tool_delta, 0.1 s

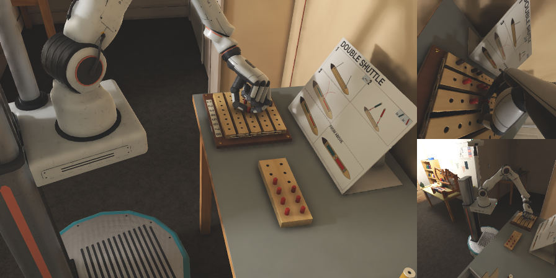R 151 797 1055, -10 90 -43, 92 -8 -38, 1, tips 24 49 154, 26 80 157, 9 64 89, -14 61 80, -31 60 72. Camera 834, 1 66 76, 100 -2 0

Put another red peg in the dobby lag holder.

R500500500500500500503t500498500i500503500m500500500r500500500l501500500
